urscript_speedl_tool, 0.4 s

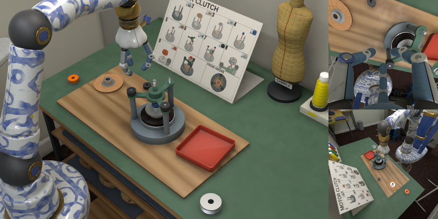R -139 877 1211, 0 100 1, 50 1 -87, 38, tips 0 -27 147, 23 14 146, -23 13 146. Base. Camera 1872, -4 66 75, 100 5 0

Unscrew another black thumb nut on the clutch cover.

speedl(in_tool([-0.084, 0.110, 0.019, 0.00, 0.00, 1.54]), a=5)
rq_move(188)
set_thumb([0.000, 0.000, 0.000])
set_index([0.000, 0.000, 0.000])
set_middle([0.000, 0.000, 0.000])
set_base([0.000, 0.000, 0.000])
